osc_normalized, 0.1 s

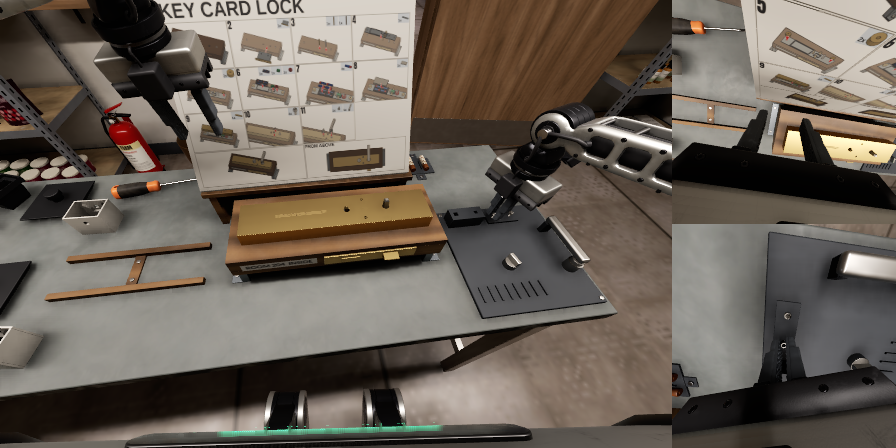R 477 -362 24, 0 0 -100, -90 -44 0, 8. L 487 205 232, 13 -7 -99, 8 -99 8, 46. Base. Head -1 53. Camera 114 -2 469, 60 -1 -80, -2 -100 0

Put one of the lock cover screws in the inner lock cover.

[0.000, 0.000, 0.000, 0.000, 0.000, 0.000, 1.00, 0.049, 0.134, 0.045, -0.009, -0.023, 0.243, 0.17, 0.000, 0.000, 0.000, 0.000, 0.000]
